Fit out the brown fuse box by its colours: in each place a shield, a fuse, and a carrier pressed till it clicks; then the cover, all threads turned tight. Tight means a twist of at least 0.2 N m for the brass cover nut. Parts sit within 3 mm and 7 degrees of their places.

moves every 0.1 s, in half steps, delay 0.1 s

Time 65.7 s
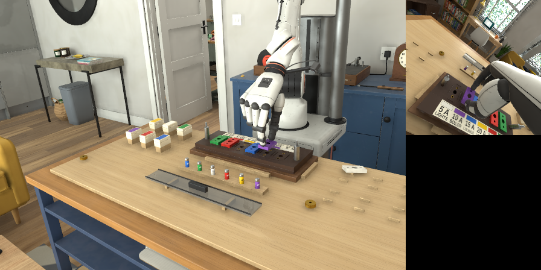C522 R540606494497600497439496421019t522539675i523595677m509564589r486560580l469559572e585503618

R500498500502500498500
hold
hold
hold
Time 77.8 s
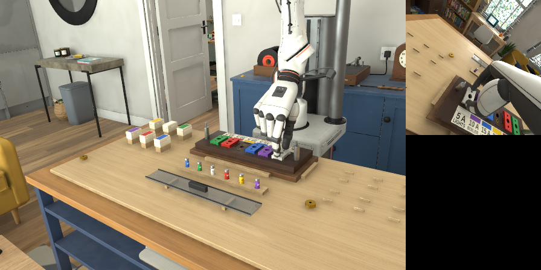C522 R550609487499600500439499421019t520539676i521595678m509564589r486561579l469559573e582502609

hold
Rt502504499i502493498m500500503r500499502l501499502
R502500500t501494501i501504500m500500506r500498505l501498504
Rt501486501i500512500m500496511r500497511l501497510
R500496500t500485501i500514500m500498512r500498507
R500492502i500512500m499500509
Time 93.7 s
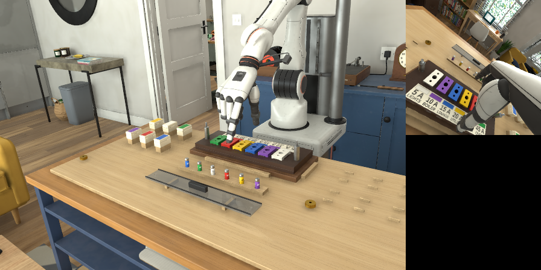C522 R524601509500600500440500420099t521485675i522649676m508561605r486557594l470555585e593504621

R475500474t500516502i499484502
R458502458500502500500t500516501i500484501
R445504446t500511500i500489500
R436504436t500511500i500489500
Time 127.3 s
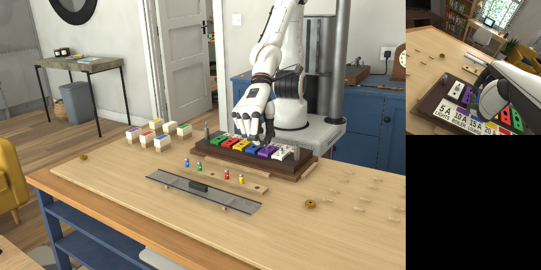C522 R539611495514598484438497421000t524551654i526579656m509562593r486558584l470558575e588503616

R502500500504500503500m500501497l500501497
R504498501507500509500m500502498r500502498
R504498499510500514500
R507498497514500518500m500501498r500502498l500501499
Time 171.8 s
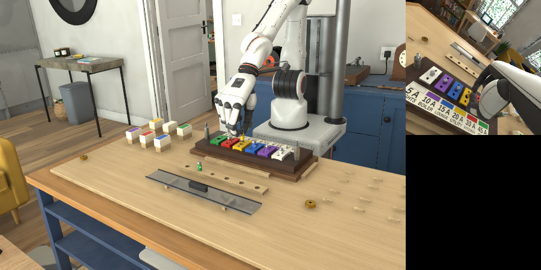C522 R522607509498600498439497421000t524553653i526580657m509564590r486561580l469559573e592504619

R498518502
R500512502
hold
hold
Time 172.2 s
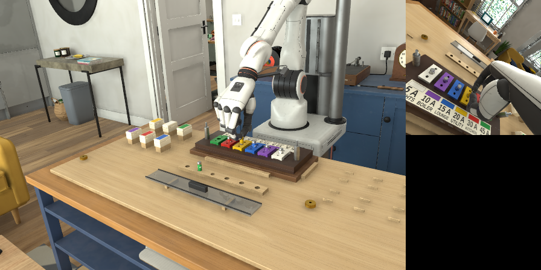C522 R521609509498600497439496421000t524553653i526580656m509564590r486561580l469559573e591503618

R502512500
R502516500
R502522502
R502528502
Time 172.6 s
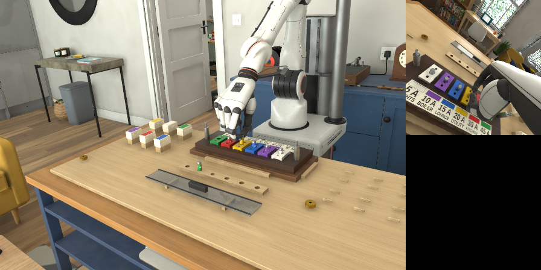C522 R521610509497600497439496421000t524552653i526580656m509564590r486561580l469559573e591503617

R502534502
R502538502
R499536504
R499532504
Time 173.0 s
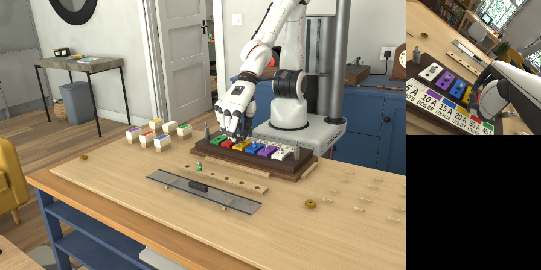C522 R521613508497600497439496421000t523552653i526579655m509564590r486561580l469559573e590503616

hold
hold
hold
R502512502t502514494i502487494
R502504502t500499500i500499500
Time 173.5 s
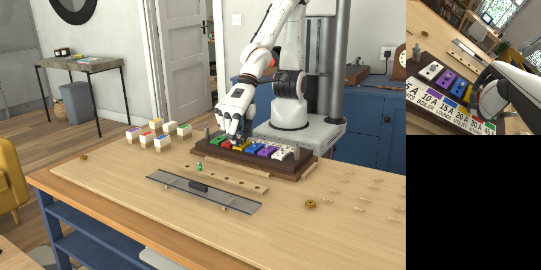C522 R521614508498600497439496421000t523552653i526579655m509564590r486561580l469559573e590503615

R502502502i500501500
R502500502t500498500
R502496502t501499500i500502500
R500492502t501498500i500502500
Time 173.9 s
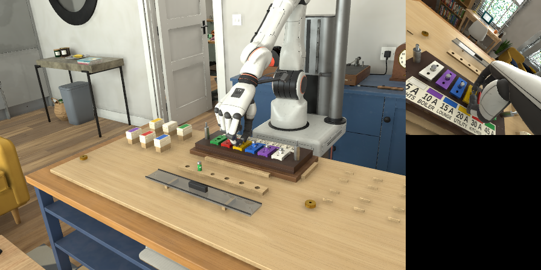C522 R522613509498600498439497421002t523549654i526581655m509564590r486561580l469559573e590503616

R498482502t501491500i499510500m500499506r500497504l500499502
R495472503t500492501i498510501m500498510r500498504l501497508
R491466509t501496501i499507501m500498511r500497509l500499506
R488466510m500500508l501499503
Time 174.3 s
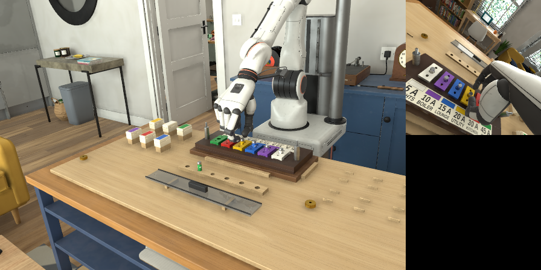C522 R520608509498600497439496421014t524541654i525591656m509561599r486558586l469556579e592504618

R493478507m500500505r500500505l501500502
Rm500500503r500500503l501500502
Rr500500503l500500502
Rr500500503l500500502
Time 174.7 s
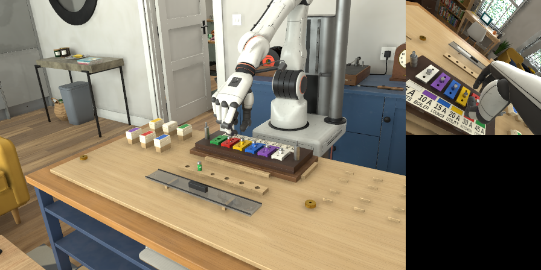C522 R520605510498600498439497421013t525542654i525591656m509561605r486557592l469556581e593504619

Rr500500502l500500502
Rm500501501l501500502
R498502500
Rl501499501
hold
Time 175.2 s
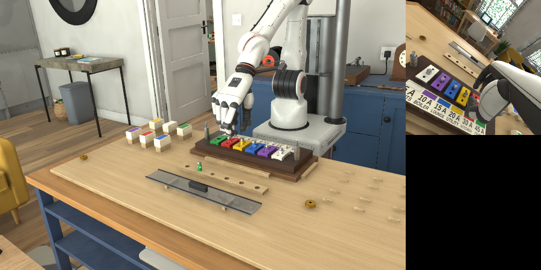C522 R519606510498600498439497421013t525542654i525591656m509562605r486557594l470556584e593504619

hold
R485496490
R469494477
R447496462500500498500
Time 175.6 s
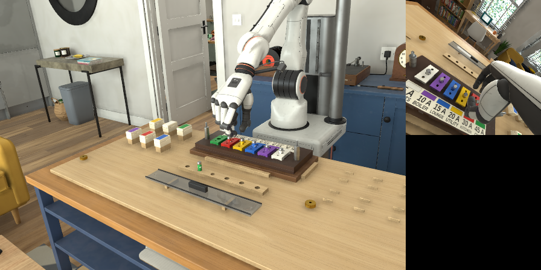C522 R517605509498600498439497421013t525542654i525591656m509562605r486557594l470555584e591503615

R430498452502500498500
R419508444502502498500
R415520441
R421532446500502500500
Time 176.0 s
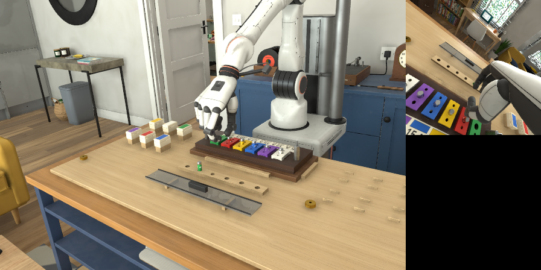C522 R502606498500600500438500421013t525542654i525591656m509562605r486557594l470555584e577502598

R432536454
R450530467
R468520481498500502500
R485508492
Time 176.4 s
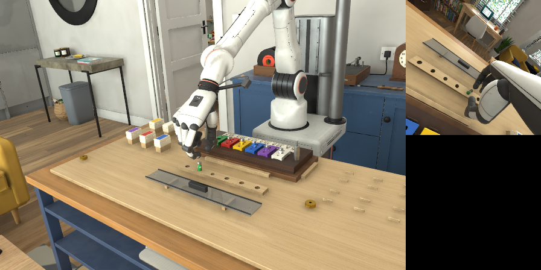C522 R489613488501600501438501422013t525542654i525591656m509562605r486557594l470555584e566504586

hold
hold
hold
hold
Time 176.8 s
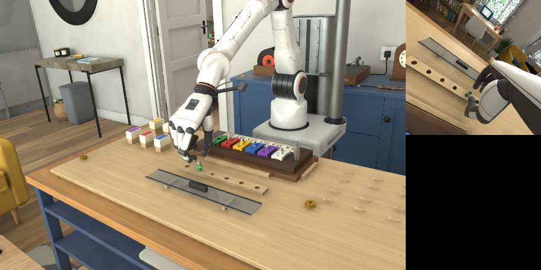C522 R487614488500600500438500422013t525542654i525591656m509562605r486557594l470555584e566504586

hold
hold
R504498503
hold
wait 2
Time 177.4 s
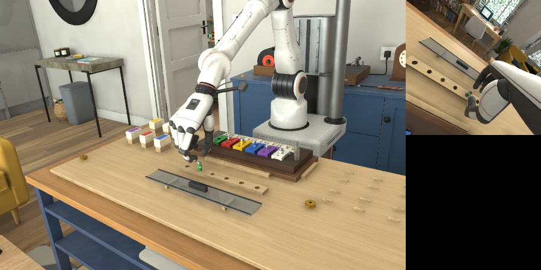C522 R488614488500600500438500422013t525542654i525591656m509562605r486557594l470555584e566504586

R499510496
R497522492
R499528494
R500520500
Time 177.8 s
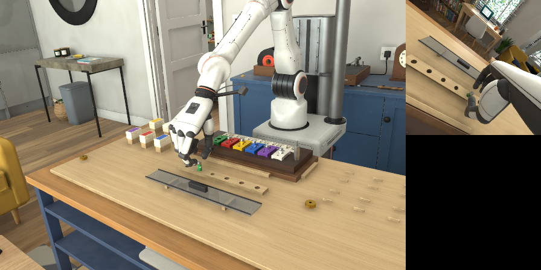C522 R487618486500600500438500422013t525542654i525591656m509562605r486557594l470555584e564505584

R501512504
hold
hold
Rt500503500i500498500
Rt500505500i500495500
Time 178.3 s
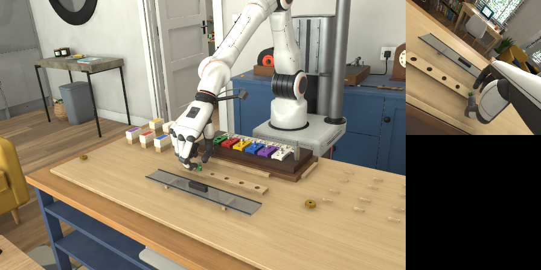C522 R487620487500600500438500422013t525542654i525591656m509562605r486557594l470555584e564505583

hold
Rt500503500i501495500
Ri501495500
Rt500502500i501495500
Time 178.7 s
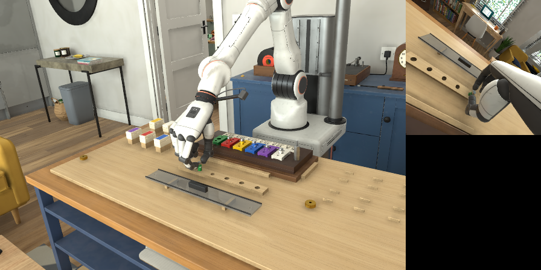C522 R487620487500600500438500422005t525547654i525586657m509562605r486557594l470555584e564505583

Rt499503500i500495500
Rt499503500i500495500
Rt500504500i500495500
Rt501501499i501498499
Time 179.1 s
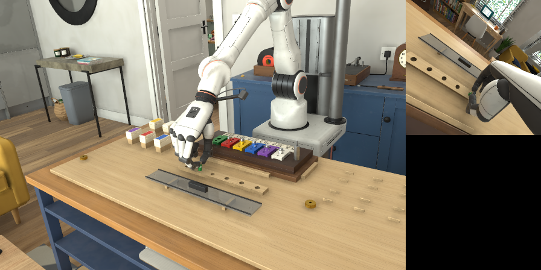C522 R487620487500600500438500422001t524549655i526580657m509562605r486557594l470555584e564505583

Rt501504497i501496497m500500496r500500497l500501497
Rt501507496i501493495m500499495r500500496l501500496
Ri501493496m500500495r500500496l501501496
Rt501509497i502492496m500500495r500500496l501501496
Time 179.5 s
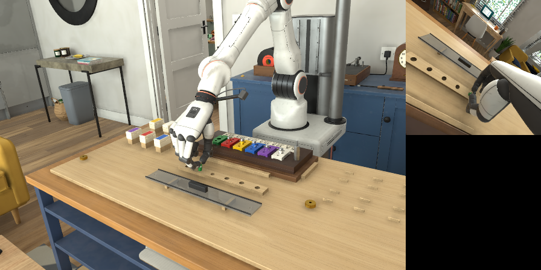C522 R487620487500600500438500422000t524550654i526580656m509562601r486557590l470556581e564505583

Rm500500496r500500496
Rt501508497m500500496r500501496l500501497
Ri501491496m500500496r500501496l500501497
Rt501510495i501489494m500500496r499501496l500501497
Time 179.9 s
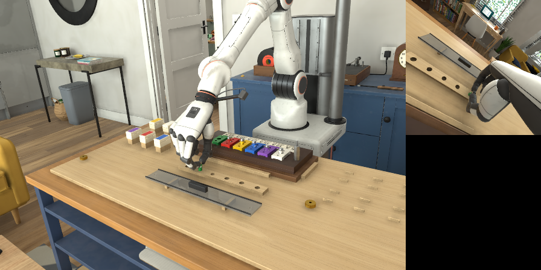C522 R487620486500600500438500422000t524551654i527580656m509562596r486558585l470558577e564505583

R502494500t503518491i503481489m500501497r499501497
R502488500t504525487i505475484m500501497r499502498l500501498
R500482502t504525487m500501497r500502498
R501476504i505474483r500502498
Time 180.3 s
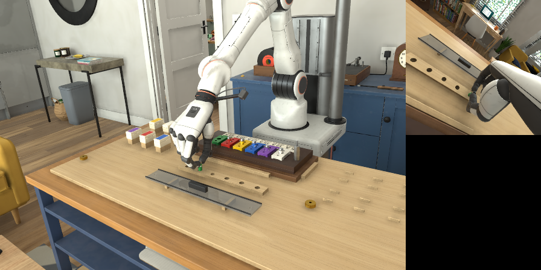C522 R487619486500600500438500422000t524553653i526580657m509563591r486559582l469559574e564505584

R501468504r500502498l500500499
R503462507m500501499
R512458530
R526458558500500502500
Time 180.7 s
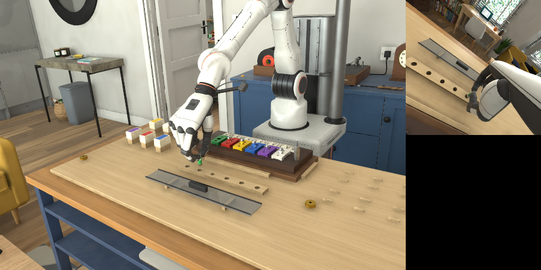C522 R488612487500600500438500422000t524553654i526580657m509564589r486561580l469559573e568503588

R535460580
R540464591498500500500
R541472593498498500500
R541478593
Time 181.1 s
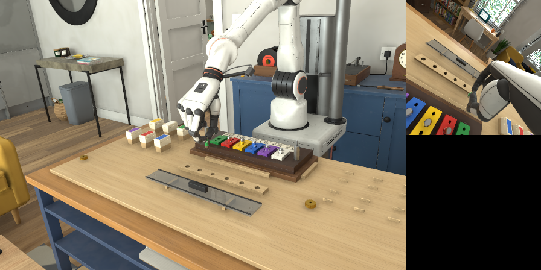C522 R496604505498600497438497422000t524553654i526580657m509564589r486561580l469559572e583501605

R540490589
R535502580502500500500
R521518549
R507526519
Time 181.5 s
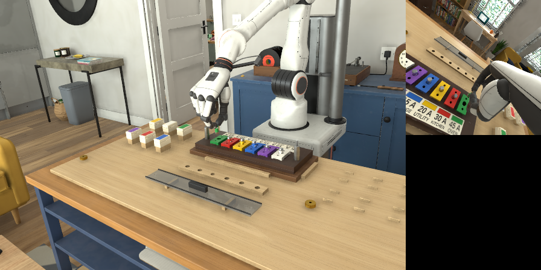C522 R504602522497600496438495422000t524553654i526580657m509564589r486561580l469559572e597504615

R499522504
hold
hold
Ri506473482
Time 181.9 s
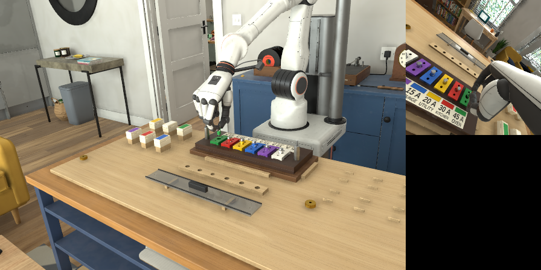C522 R504606523498600498438497421000t524553654i526580657m509564589r486561580l469559572e596504614

hold
hold
R498500500
R498500498
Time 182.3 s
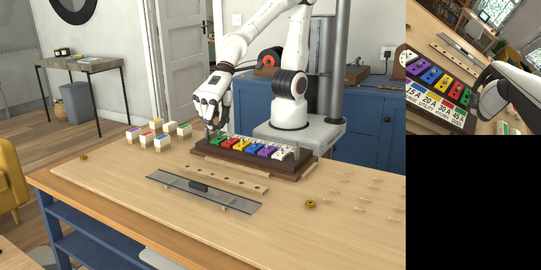C522 R504606523498600498438497421000t524552654i526580657m509564589r486561580l469559572e596503614

hold
hold
hold
R498508502
R498518502
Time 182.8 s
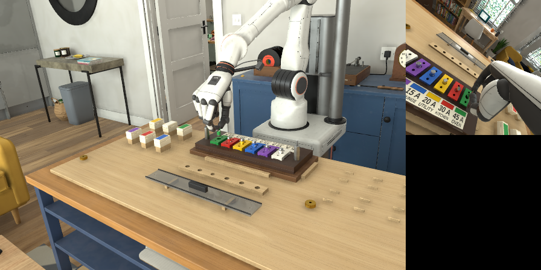C522 R504606523498600498438497421000t524552654i526580657m509564589r486561580l469559572e595503614

R500522502
R500516502
R500512502
hold
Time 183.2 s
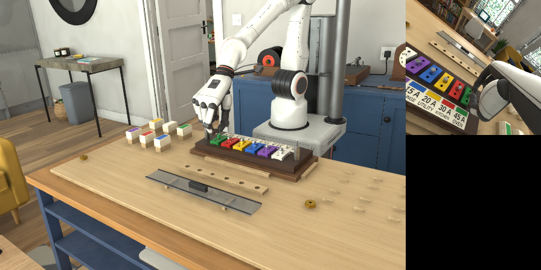C522 R503609523497600497438496421000t524552653i526579657m509564589r486561580l469559572e594503613

hold
R502512500
R504518501
R504524501
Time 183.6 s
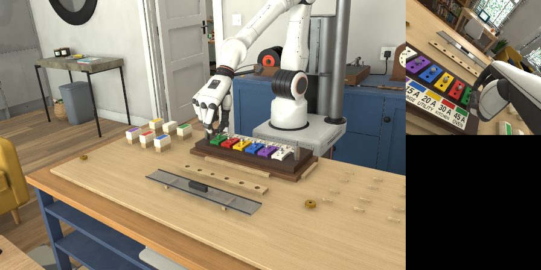C522 R503609523497600497438496421000t524552653i526579657m509564589r486561580l469559572e594503613

R502530500
R502534502t504526486i506474483
R502540502
R502538502
